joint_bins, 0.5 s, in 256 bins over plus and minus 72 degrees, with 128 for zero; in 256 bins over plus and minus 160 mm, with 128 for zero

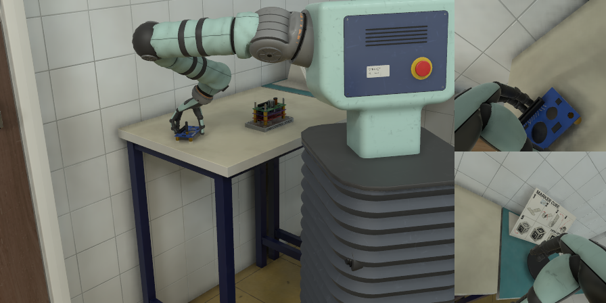R joints 119 67 -80 120 -126 98 -129, 466 -115 342, 0 0 -100, 100 0 0, 81, tips 13 -10 103, 18 89 104, 3 90 105. L joints 58 81 -77 114 71 -98 155, 444 415 18, 0 0 -100, -44 -90 0, 68, tips 13 1 105, 20 -80 105, 5 -80 106. Torso joints 233. Base. Camera -1173 511 563, 93 -12 -36, -14 -99 -3

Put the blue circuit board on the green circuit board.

128 128 128 128 128 128 128 255 128 128 128 128 128 128 128 128 128 128 128 128 128 128 128 128 151 128 119 128 128 138 128 128 137 129 128 128 128 128
